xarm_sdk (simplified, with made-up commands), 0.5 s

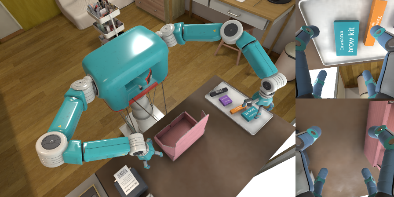R 421 -197 872, -1 15 -99, 72 68 10, 95, tips 0 -55 123, 54 0 123, 0 54 123, -54 0 123. L 591 390 859, 0 1 -100, -81 -58 -1, 103, tips 0 58 124, 58 0 124, 0 -58 124, -58 0 123. Base. Camera 690 -262 1739, -51 25 -82, 61 78 -14
right.set_servo_cartesian([420.6, -197.0, 872.2, 174.2, -6.5, 134.0])
right.set_gripper_position(643)
right.move_thumb(0.0, -54.7, 123.2)
right.move_index(54.3, 0.0, 123.1)
right.move_middle(0.0, 54.2, 122.9)
right.move_ring(-54.4, 0.0, 123.4)
left.set_servo_cartesian([591.4, 390.3, 858.8, -179.6, 0.2, -54.4])
left.set_gripper_position(692)
left.move_thumb(0.0, 58.1, 123.6)
left.move_index(57.7, 0.0, 123.7)
left.move_middle(0.0, -58.0, 123.5)
left.move_ring(-57.9, 0.0, 123.5)
base.move(0.0, 0.0, 0.0)

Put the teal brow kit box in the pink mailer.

right.set_gripper_position(645)
right.move_thumb(0.0, -54.9, 123.1)
right.move_index(54.7, 0.0, 123.1)
right.move_middle(0.0, 54.4, 122.7)
right.move_ring(-54.8, 0.0, 123.4)
left.set_servo_cartesian([591.5, 393.6, 835.6, -179.6, 0.2, -54.2])
left.set_gripper_position(693)
left.move_thumb(0.0, 57.5, 123.5)
left.move_index(57.5, 0.0, 123.5)
left.move_middle(0.0, -57.5, 123.4)
left.move_ring(-58.2, 0.0, 123.4)
